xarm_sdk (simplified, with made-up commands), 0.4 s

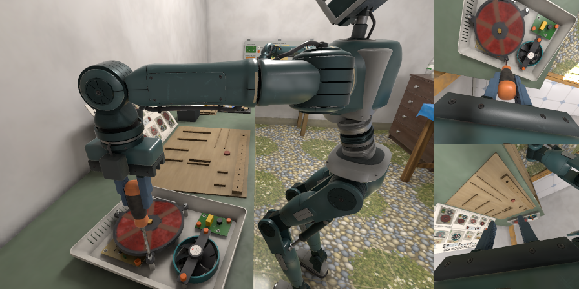R 444 -57 1023, -11 71 -70, -99 -15 -1, 46. L 148 736 997, 0 0 -100, -84 -55 0, 29. Base. Camera -173 859 1275, 61 -64 -47, -73 -68 -1
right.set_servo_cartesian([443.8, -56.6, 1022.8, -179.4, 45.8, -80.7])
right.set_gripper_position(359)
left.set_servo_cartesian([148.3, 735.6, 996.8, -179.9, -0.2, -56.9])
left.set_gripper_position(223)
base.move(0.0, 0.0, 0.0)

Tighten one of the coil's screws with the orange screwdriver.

right.set_servo_cartesian([443.9, -56.2, 1022.5, -179.5, 45.8, -80.7])
left.set_servo_cartesian([147.0, 736.2, 994.7, -179.8, 0.0, -111.4])
left.set_gripper_position(122)
